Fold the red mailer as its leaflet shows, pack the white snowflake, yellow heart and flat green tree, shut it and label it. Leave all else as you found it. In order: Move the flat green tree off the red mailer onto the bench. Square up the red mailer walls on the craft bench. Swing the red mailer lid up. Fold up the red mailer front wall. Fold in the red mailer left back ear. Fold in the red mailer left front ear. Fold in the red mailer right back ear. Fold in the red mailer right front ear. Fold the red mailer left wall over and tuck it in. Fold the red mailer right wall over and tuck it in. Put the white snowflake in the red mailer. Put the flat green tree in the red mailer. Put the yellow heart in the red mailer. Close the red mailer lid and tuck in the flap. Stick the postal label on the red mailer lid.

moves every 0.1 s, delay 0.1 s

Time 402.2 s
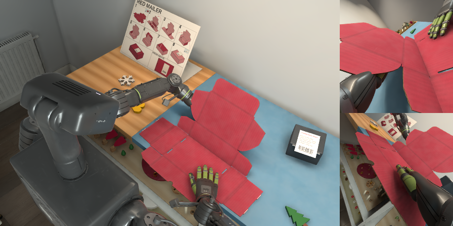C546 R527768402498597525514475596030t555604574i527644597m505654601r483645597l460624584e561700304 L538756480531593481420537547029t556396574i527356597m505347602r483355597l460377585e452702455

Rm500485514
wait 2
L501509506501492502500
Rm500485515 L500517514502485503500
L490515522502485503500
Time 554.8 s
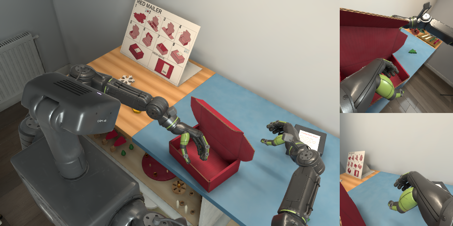C546 R589721435445565552551477583045t515517625i521577626m504577625r487577622l472579609e563700326 L523731415516563424406487469042t515482624i521425625m504425625r488424621l472423609e422687473

L499526503492499496500t500496500i500505500m500505500r500505500l500506500
L499526503492500496500t500496500i500505500m500505500r500505500l500505500
L500521502495500497500t500496500i500505500m500505500r500505500l500505500e496526492
L499515500497499498500t500496500i500505500m500505500r500505500l500505500e498516494
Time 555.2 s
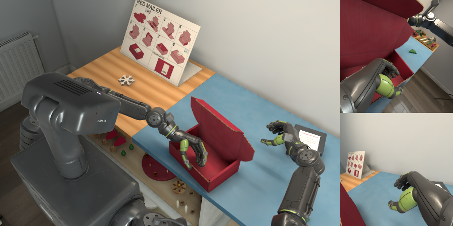C546 R589721435445565552551477583045t515517625i521577626m504577625r487577622l472579609e563700326 L523742416520553417405488470031t515477624i521431625m504431625r488430621l472430609e419700470

L499510499t500496500i500505500m500505500r500505500l500505500e499510496
L499507500t500501500i500505500m500505500r500505500l500505500e501507497
L499503500i500505500m500505500r500505500l500505500e501503499
Li500505500m500505500r500505500l500505500e501502499
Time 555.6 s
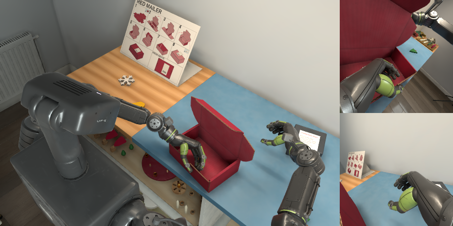C546 R588721435445565553551476583045t515517625i521577626m504577625r487577622l472579609e563700326 L524746416521551417405489470023t517475625i521437625m504437625r488436621l472436609e418704468

Li500505500m500505500r500505500l500505500
Li500505500m500506500r500505500l500505500
Li500505500m500506500r500505500l500505500
Li500506500m500506500r500505500l500505500
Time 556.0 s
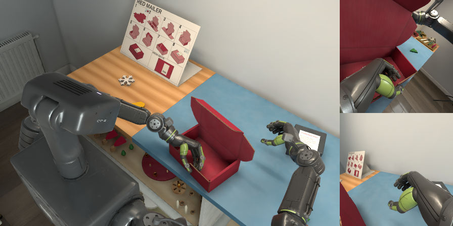C546 R589721435445565552551477583045t515517625i521577626m504577625r487577622l472579609e563700326 L524747416521551417405489469019t516477625i521443626m504444626r488442622l472442609e418704468

L499499500t499499500i500506500m500505500r500505500l500504500
Lt499493499i500502499m500501499r500506500l500505500
Lt500483496i499505497m500502498
L499499500t501473492i499509495m501504497l500502500
